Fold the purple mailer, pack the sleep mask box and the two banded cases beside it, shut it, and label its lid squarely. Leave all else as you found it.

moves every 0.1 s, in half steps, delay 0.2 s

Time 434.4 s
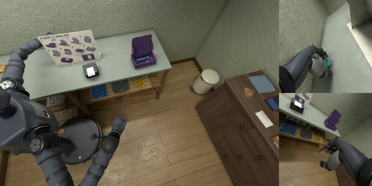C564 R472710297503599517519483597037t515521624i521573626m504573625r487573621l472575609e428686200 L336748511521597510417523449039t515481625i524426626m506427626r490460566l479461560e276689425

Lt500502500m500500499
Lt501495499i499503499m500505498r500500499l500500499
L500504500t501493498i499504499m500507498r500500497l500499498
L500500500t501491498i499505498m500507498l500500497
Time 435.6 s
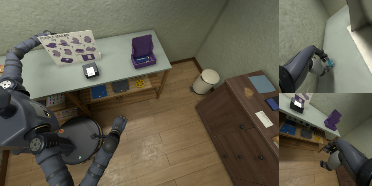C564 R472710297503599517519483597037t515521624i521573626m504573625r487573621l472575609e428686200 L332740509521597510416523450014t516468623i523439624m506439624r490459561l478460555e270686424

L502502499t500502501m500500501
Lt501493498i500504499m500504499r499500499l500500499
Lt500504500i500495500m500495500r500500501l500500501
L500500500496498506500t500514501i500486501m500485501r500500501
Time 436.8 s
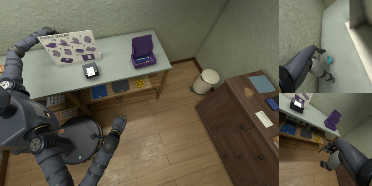C564 R472710297503599517519483597037t515521624i521573626m504573625r487573621l472575609e428686200 L330739508507600500416506446096t515511623i524397625m506395626r490460566l479461560e274683425

L502506499
L500506500
L500504500
L500502500
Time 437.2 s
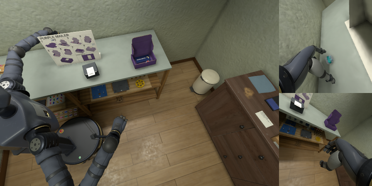C564 R472710297503599517519483597037t515521624i521573626m504573625r487573621l472575609e428686200 L330741508507600500416506447096t515512623i524398626m506394626r490460566l479461560e275683425

hold
L500500500
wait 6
L503516501
L504532500
L504536500
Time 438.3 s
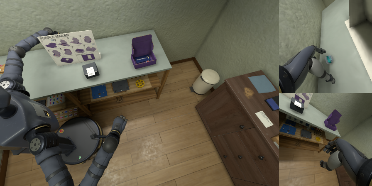C564 R472710297503599517519483597037t515521624i521573626m504573625r487573621l472575609e428686200 L330741508507600500416506446096t515512623i524398626m506394626r490460566l479461560e275683425

L500530500
L498516501
L500504500
hold
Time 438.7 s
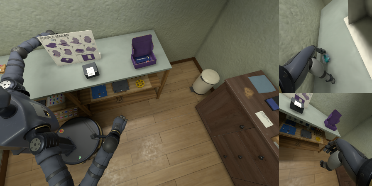C564 R472710297503599517519483597037t515521624i521573626m504573625r487573621l472575609e428686200 L331748508507600500416506446096t515512623i524399626m506394626r490460566l479461560e276686426

hold
L497500499t500496501i500501499m500504499
L496500497498500501500t500488502i500509500m500512500
L496500497497500504500t500486501
L496500497t500487500i500506498m500512500
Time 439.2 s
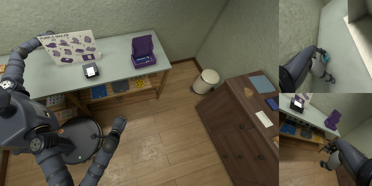C564 R472710297503599517519483597037t515521624i521573626m504573625r487573621l472575609e428686200 L331749508507600500416506447096t515511623i523400626m506395626r490460566l479461560e277687426

L494502496497500504500t500490500i500507499m500511500
L491502495497500504500t500488500i500511500m500512500
L494502496497500504500t500487500i500512500m500512500
L494502496498500505500i500512500m500512500
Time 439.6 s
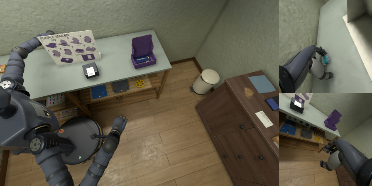C564 R472710297503599517519483597037t515521624i521573626m504573625r487573621l472575609e428686200 L330749507504600498416503446069t515495624i523410625m506411625r490460566l479461560e277686426

L494502496t500491500i500512500m500512500
L492502497t500491500i500512500m500512500
L495502498t500490500i500512500m500512500
L497502499t500501500i500501500m500501500
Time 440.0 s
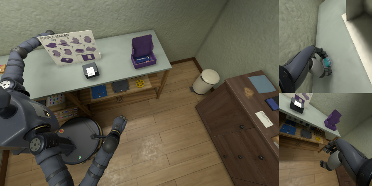C564 R472710297503599517519483597037t515521624i521573626m504573625r487573621l472575609e428686200 L329749506502600497416500446041t515482625i523426626m506426626r490460566l479461560e276686426

Lt501494498i500501499m500501498r500500499l500500499
Lt501487497i499503498m500503497r500500497l500500497
Lt501484496i499506498m500506497
Lt501487497m500506498r500500497l501500497
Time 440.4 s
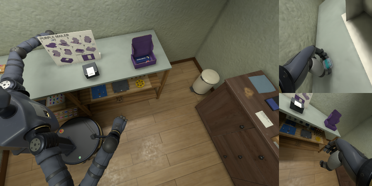C564 R472710297503599517519483597037t515521624i521573626m504573625r487573621l472575609e428686200 L328749506501600497416500446035t515481625i524431626m506430626r490460566l479461560e275686426

Lt501486497i499508498m499508498r500500497l501499498
Lr500500497l501499498
Lr500500497l500500498
hold
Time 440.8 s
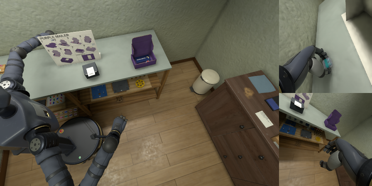C564 R472710297503599517519483597037t515521624i521573626m504573625r487573621l472575609e428686200 L328749506501600497416500446033t515478624i523431625m506430625r490460562l479460556e275686426

Lr500499497l500500498
hold
hold
L500492500r499499498l500499498
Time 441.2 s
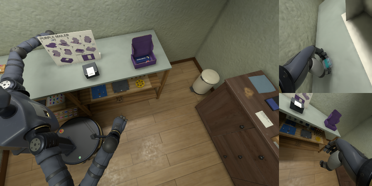C564 R472710297503599517519483597037t515521624i521573626m504573625r487573621l472575609e428686200 L328749506501600497416500446033t515479624i523431625m506431625r491460558l479460553e275686426

L497482499
L488470494501502497500e480480494
L476460487502506495500m500507498r500498499l500499499
L463456482503508492500
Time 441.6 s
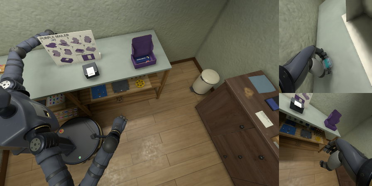C564 R472710297503599517519483597037t515521624i521573626m504573625r487573621l472575609e428686200 L327747506502600497415500447033t515479624i523431625m506431625r490459556l478459551e275685425

L453456480503508492500
L442454477502508490500
L434452474501510488500
L429454472501510488500
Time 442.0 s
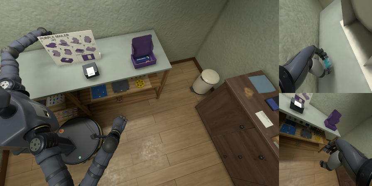C564 R472710297503599517519483597037t515521624i521573626m504573625r487573621l472575609e428686200 L317736501508600500412507452033t515479624i523431625m506431625r490457555l478458550e262682420

L433458472499508489500
L461474483499506494500
L487492495
hold
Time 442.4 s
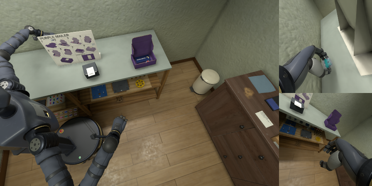C564 R471710297503599517519483597037t515521624i521573626m504573625r487573621l472575609e428686200 L305728496515599500411514457033t515479624i523431625m506431625r490457555l478458550e252682414

hold
L492456493499502498500
L484412485499504494500
L481394483501506493500
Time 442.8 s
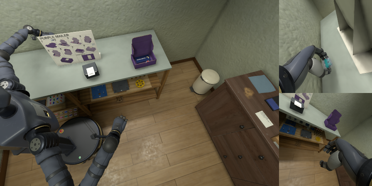C564 R472710297503599517519483597037t515521624i521573626m504573625r487573621l472575609e428686200 L304727496515599499410513458033t515479624i523431625m506431625r490457555l478458550e252682414

L481396483499508494500
L480396485499508494500
L483398484499506494500
L494400474500506496500
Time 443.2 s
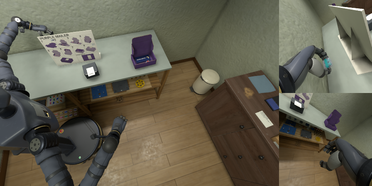C564 R472710297503599517519483597037t515521624i521573626m504573625r487573621l472575609e428686200 L300704492520598499409518462033t515479624i523431625m506431625r490457555l478458550e250680412

L506400466501506497500
L513400463502506499500
L517402461504506498500e510476502
L514404460504506498500t500486497e511470504
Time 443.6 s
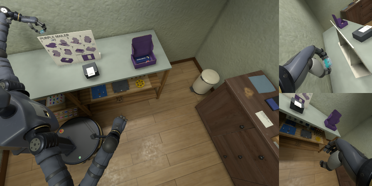C564 R472710297503599517519483597037t515521624i521573626m504573625r487573621l472575609e428686200 L300682486524597499408522467033t515479624i523431625m506431625r490457555l478458550e251677413

L517408456504506498500
L536434445503508501500
L554462432504512503500
L564478425504514503500
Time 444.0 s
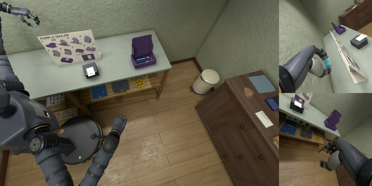C564 R472710297503599517519483597037t515521624i521573626m504573625r487573621l472575609e428686200 L305660475524597501407524472033t515479624i523431625m506431625r490457555l478458550e254671414

L568482423504514503500
L569484421504516503500
L570486420504516503500
L572492424504516503500
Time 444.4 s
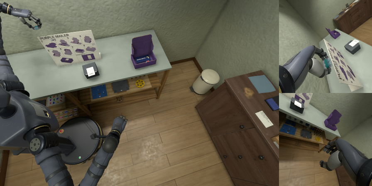C564 R472710297503599517519483597037t515521624i521573626m504573625r487573621l472575609e428686200 L318656460522598502404522482033t515479624i523431625m506431625r490457555l478458550e253672414

L574502427501518502500e508488503
L575518433499520503500
L577530439499522503500
L581538442499522503500
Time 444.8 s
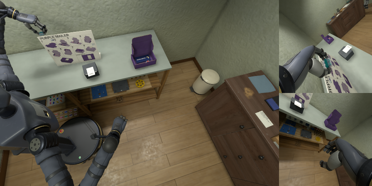C564 R472710297503599517519483597037t515521624i521573626m504573625r487573621l472575609e428686200 L334656444520598501402520495033t515479624i523431625m506431625r490457555l478458550e255670415

L579538442501522502500
L578536441501522502500
L578536441499522503500
L580536440499522503500e541482516
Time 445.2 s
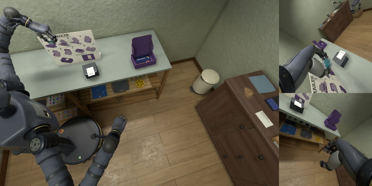C564 R472710297503599517519483597037t515521624i521573626m504573625r487573621l472575609e428686200 L351664431517599499402517511033t515479624i523431625m506431625r490457555l478458550e260669418

L581538442501522502500e548482517
L578538441501522502500e553488519
L574542441499520503500e558492519
L564552439502520504500e554498516
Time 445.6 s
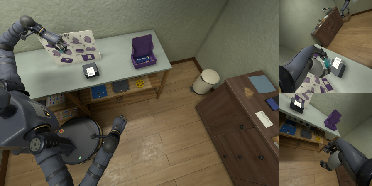C564 R472710297503599517519483597037t515521624i521573626m504573625r487573621l472575609e428686200 L369672418514599496405514528033t515479624i523431625m506431625r490457555l478458550e269665422

L556562436504522505500e551500514
L552566433504522505500e554500512
L550564434503520505500e561502511
L551566436503520505500e569504509
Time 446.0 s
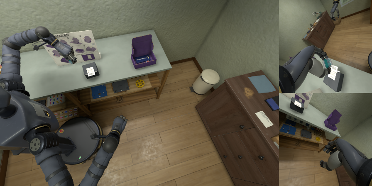C564 R472710297503599517519483597037t515521624i521573626m504573625r487573621l472575609e428686200 L383684404509600496410510543033t515479624i523431625m506431625r490457555l478458550e282664425

L551566436503522505500e572506508
L551564436503522505500e575506504
L551566436504522505500
L552566433504520505500
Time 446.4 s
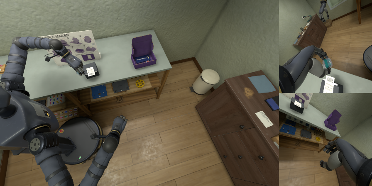C564 R472710297503599517519483597037t515521624i521573626m504573625r487573621l472575609e428686200 L394699390504600497418505557033t515479624i523431625m506431625r490457555l478458550e297665427

L549560439502518504500
L528536462501512502500
L507512488
hold
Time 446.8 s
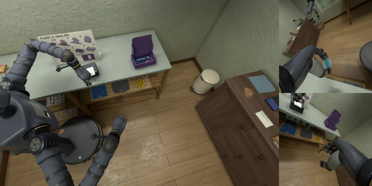C564 R472710297503599517519483597037t515521624i521573626m504573625r487573621l472575609e428686200 L405712376499600499427500569033t515479624i523431625m506431625r490457555l478458550e315668427

L498498501
hold
B499500493
L500500500 B497500482
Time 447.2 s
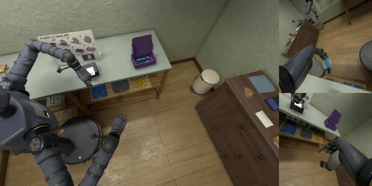C564 R471710297503599517519483597037t515521624i521573626m504573625r487573621l472575609e428686200 L405713376500600500428500569033t515479624i523431625m506431625r490457555l478458550e317668426

B495500469
B493500457
R500500496 B492500446
R500500496 L501500497 B491501437
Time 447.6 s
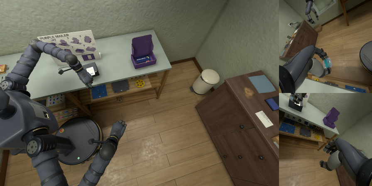C564 R470710287504599516525483595037t515521624i521573626m504573625r487573621l472575609e423686195 L409713370500600499432500574033t515479624i523431625m506431625r490457555l478458550e323669426

L501500497 B489501431
B488501427
R496498497 L499498498502502499500 B488501425
B488501424
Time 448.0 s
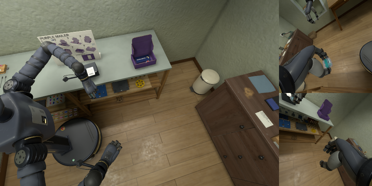C564 R463710256507599515543483589037t515521624i521573626m504573625r487573621l472575609e399686176 L419713349500600499448500585033t515479624i523431625m506431625r490457555l478458550e344668422

L500500500500500500500 B489501427
B489501431
B490501438
B491501447
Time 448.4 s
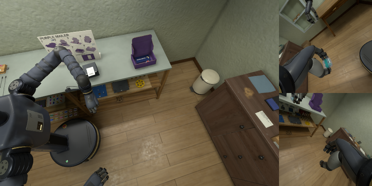C564 R447710223510599514562483577037t515521624i521573626m504573625r487573621l472575609e366686159 L425713324500600500469500595033t515479624i523431625m506431625r490457555l478458550e369668411

R502500504 L499500503 B493500457
B495500468
L502500504 B497500480
hold
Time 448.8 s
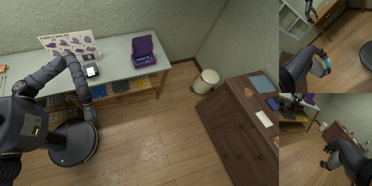C564 R431710203512599512573483566037t515521624i521573626m504573625r487573621l472575609e340686152 L425713306500600500484500599033t515479624i523431625m506431625r490457555l478458550e384668400

R502500504 L500500504 B503500499
B508500501
B514500501
B519500500
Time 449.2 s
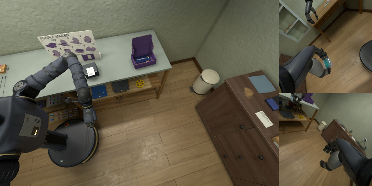C564 R430710201513599511574483565037t515521624i521573626m504573625r487573621l472575609e335686151 L426712304500600500486500599033t515479624i523431625m506431625r490457555l478458550e388668398

B523500500
B528500500
B533500500
B538500499
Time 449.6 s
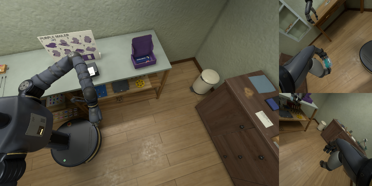C564 R439710202512599511574483565037t515521624i521573626m504573625r487573621l472575609e343686152 L435713305500600500486500599033t515479624i523431625m506431625r490457555l478458550e395669399

B543500499
R502500499 L502500499 B547500499
B551500499
B554500499
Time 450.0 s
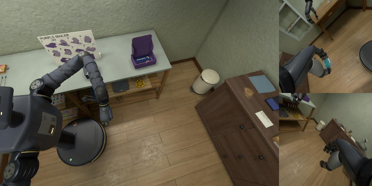C564 R456710204512599511575483564037t515521624i521573626m504573625r487573621l472575609e359686154 L452713307500600500487500599033t515479624i523431625m506431625r490457555l478458550e412669401

B558500499
B561500499
B564500499
B566500499
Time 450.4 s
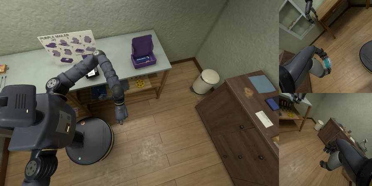C564 R480710206513599511575483564037t515521624i521573626m504573625r487573621l472575609e382686156 L476712309500600500487500599033t515479624i523431625m506431625r490457555l478458550e436668403

B568500499
B570500499
B572500499
B573500499
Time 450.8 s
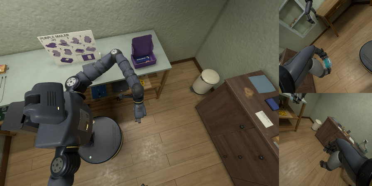C564 R509710209512599511575483564037t515521624i521573626m504573625r487573621l472575609e411686159 L506713312500600500487500599033t515479624i523431625m506431625r490457555l478458550e465668406

B574500499
B574500499
B574500499
B574500499
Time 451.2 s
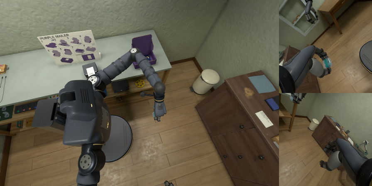C564 R545710212512599511575483564037t515521624i521573626m504573625r487573621l472575609e450686163 L542713315500600500487500599033t515479624i523431625m506431625r490457555l478458550e505668410

B573500499
B571500499
B570500499
B569500499
